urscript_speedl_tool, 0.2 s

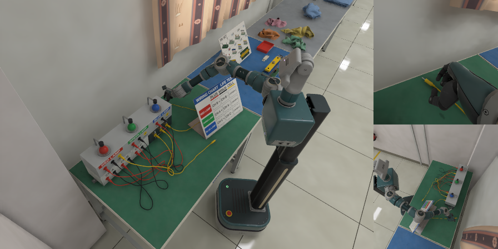R -106 1208 1261, -44 89 -7, -12 2 99, 11, tips 17 29 106, 17 65 108, 6 43 74, -10 40 66, -21 39 60. Base. Camera 1249, 4 76 65, 100 -5 0

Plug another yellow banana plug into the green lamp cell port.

speedl(in_tool([0.001, 0.001, 0.010, -0.02, 0.03, 0.00]), a=5)
rq_move(225)
set_thumb([0.000, 0.000, 0.000])
set_index([0.000, 0.000, 0.000])
set_middle([0.000, 0.000, 0.000])
set_ring([0.000, 0.000, 0.000])
set_little([0.000, 0.000, 0.000])
set_base([0.000, 0.000, 0.00])
